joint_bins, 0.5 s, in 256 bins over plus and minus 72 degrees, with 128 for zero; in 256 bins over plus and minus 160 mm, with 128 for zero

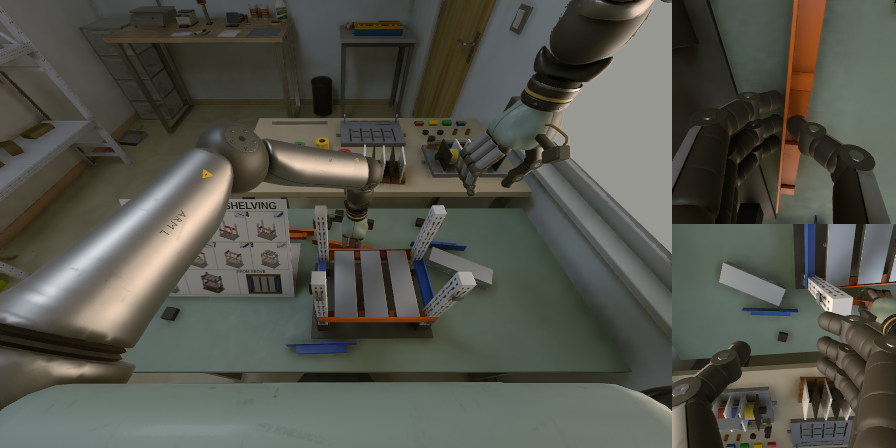R joints 151 44 -134 110 -80 39 54, 472 -300 1120, 0 0 -100, 0 100 0, 59, tips 0 -40 145, 23 37 147, 0 37 146, -23 37 146. L joints 93 -10 -125 63 -60 22 -26, 542 -58 775, -8 1 -100, 97 -22 -8, 2, tips 0 12 145, 23 -11 146, 0 -8 147, -23 -9 147. Torso joints 697. Base. Head 0 52. Camera 131 -2 1417, 62 0 -79, 0 -100 0

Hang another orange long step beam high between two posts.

128 128 128 128 128 128 128 120 128 128 128 128 128 128 128 128 128 128 128 128 128 128 128 128 128 128 128 0 128 123 126 128 130 127 128 130 127 128 131 127 128 128 128 128 128 128
